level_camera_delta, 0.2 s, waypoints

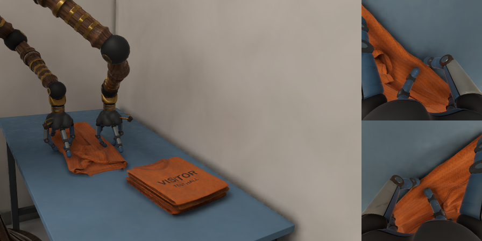R -314 668 1682, 1 100 1, -84 1 -54, 23, tips 0 -21 179, 146 0 158, 0 22 179, -146 0 158. L -531 668 1588, 3 100 2, -84 3 -54, 23, tips 0 21 179, 146 0 157, 0 -22 179, -146 0 158. Base. Camera 1489, 2 30 96, 100 -7 0

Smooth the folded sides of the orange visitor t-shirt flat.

R501502501500500499497i500500500m500497499r500500500 L500500500500500500499t500500500i500500500m500502499r500500500 B500500500
